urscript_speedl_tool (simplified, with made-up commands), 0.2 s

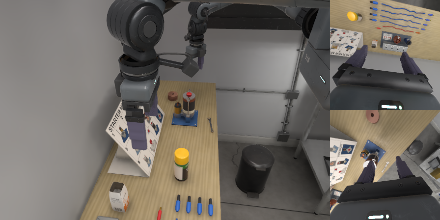R 136 552 1073, 0 100 0, 80 0 59, 60. L -49 318 368, 0 100 0, -17 0 -99, 94. Base. Camera 797, -2 60 80, 100 3 0

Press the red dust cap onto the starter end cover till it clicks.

halt
